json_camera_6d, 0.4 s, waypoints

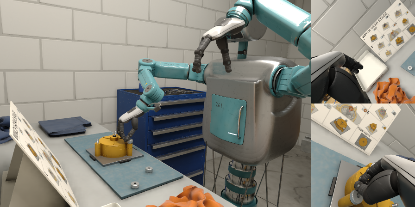R -118 147 981, -6 98 16, -98 -2 -21, 0, tips 25 50 118, 21 56 125, 4 53 123. L 159 -98 643, -4 98 18, 87 -5 49, 96, tips 15 12 123, 21 -106 124, 4 -106 125. Base. Camera 1226, 4 -98 -18
{"right": {"position": [-0.118, 0.147, 0.981], "rotation": [0.204, 0.173, -0.963, -0.977, -0.022, -0.211], "gripper": 0.000, "thumb": [0.025, 0.050, 0.118], "index": [0.021, 0.056, 0.125], "middle": [0.004, 0.053, 0.123]}, "left": {"position": [0.159, -0.098, 0.643], "rotation": [-0.487, -0.177, 0.855, 0.872, -0.055, 0.486], "gripper": 0.096, "thumb": [0.015, 0.012, 0.123], "index": [0.021, -0.106, 0.124], "middle": [0.004, -0.106, 0.125]}, "base": [0.000, 0.000, 0.000]}

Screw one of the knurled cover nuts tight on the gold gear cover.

{"right": {"position": [-0.116, 0.148, 0.981], "rotation": [0.206, 0.175, -0.963, -0.977, -0.017, -0.212], "gripper": 0.036, "thumb": [0.014, 0.019, 0.123], "index": [0.020, 0.073, 0.128], "middle": [0.004, 0.070, 0.126]}, "left": {"position": [0.159, -0.098, 0.643], "rotation": [-0.487, -0.177, 0.855, 0.873, -0.054, 0.486], "gripper": 0.096, "thumb": [0.015, 0.012, 0.123], "index": [0.021, -0.106, 0.124], "middle": [0.004, -0.106, 0.125]}, "base": [0.000, 0.000, -0.001]}
